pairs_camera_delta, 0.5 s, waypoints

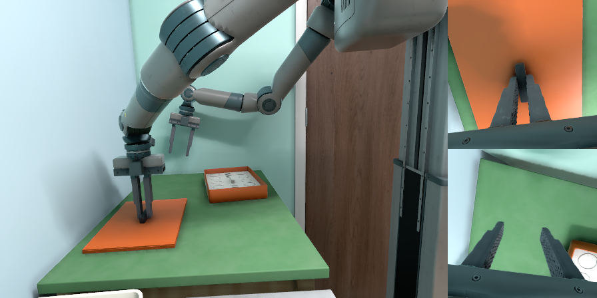R -199 13 1129, -20 97 12, 97 18 16, 64. L -224 183 722, 5 99 16, 100 -5 4, 15. Base. Camera 313, -4 -99 -16

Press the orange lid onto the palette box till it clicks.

R: position x=+0 y=+0 z=+0 | L: position x=-1 y=-16 z=-2 rotation rx=+0.0 ry=+0.0 rz=-0.1 grip=-14 | base forward=+0 left=+0 turn_left=+0.0
